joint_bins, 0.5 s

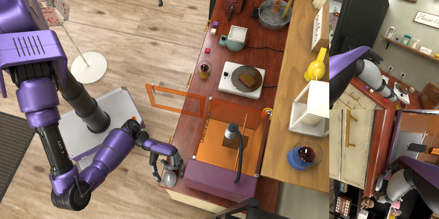R joints -26 53 -28 112 -34 -91 51, 317 -787 917, -25 -83 -50, 96 -28 0, 62, tips 26 21 218, 26 143 219, 11 76 130, -17 70 116, -37 68 105. L joints 34 38 -52 98 -116 7 -134, 811 50 1247, 14 -92 -36, -95 -2 -32, 168, tips 26 18 216, 37 -182 218, 7 -183 219, -22 -184 213, -49 -181 180. Torso joints 797. Camera 294 -1059 2464, 11 37 -92, 89 -46 -8

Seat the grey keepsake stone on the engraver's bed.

132 126 123 119 127 132 132 95 128 128 128 128 128 128 128 128 128 128 128 128 128 128 128 128 128 127 128 128 128 128 255 128 128 128 128 128 128 128 128 128 128 128 128 128 128 128 129
